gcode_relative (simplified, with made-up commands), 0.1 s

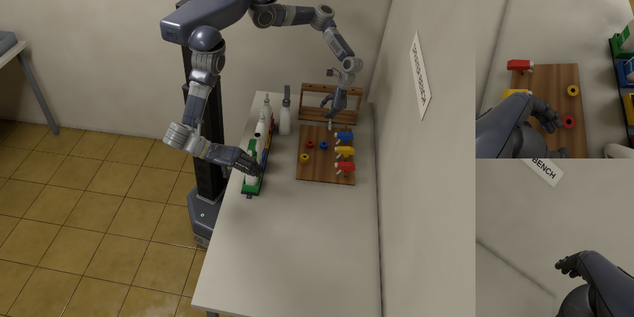R 382 -502 412, 39 15 -91, 85 31 42, 96, tips 15 -12 123, 21 106 124, 4 106 125, -13 107 122, -28 104 102. L 427 164 217, -60 8 -79, -55 68 49, 27, tips 16 -26 124, 24 -68 125, 6 -68 126, -10 -41 66, -22 -39 60. Base. Camera 821 -1241 1331, -37 60 -71, 87 50 -3

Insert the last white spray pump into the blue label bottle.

T2 G91 G1 X0.4 Y9.3 Z-8.9 A0.5 B-1.9 C3.8 S27.4
